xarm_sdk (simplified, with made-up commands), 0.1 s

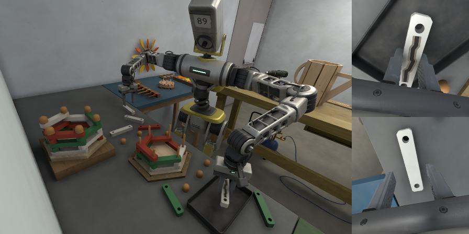R 216 -415 64, -1 0 -100, 97 -26 -1, 50. L 489 329 52, 0 0 -100, 29 -96 0, 24. Base. Camera 956 367 553, -76 -43 -48, -53 84 9
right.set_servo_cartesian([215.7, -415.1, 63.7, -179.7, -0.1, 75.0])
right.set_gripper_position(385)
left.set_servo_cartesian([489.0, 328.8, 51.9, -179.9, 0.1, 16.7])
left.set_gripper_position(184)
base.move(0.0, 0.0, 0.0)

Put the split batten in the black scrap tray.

right.set_servo_cartesian([215.8, -415.3, 63.4, -179.6, -0.1, 75.0])
left.set_servo_cartesian([489.9, 329.1, 26.9, -179.8, -0.3, 16.3])
left.set_gripper_position(107)
base.move(-0.1, 0.0, 0.0)
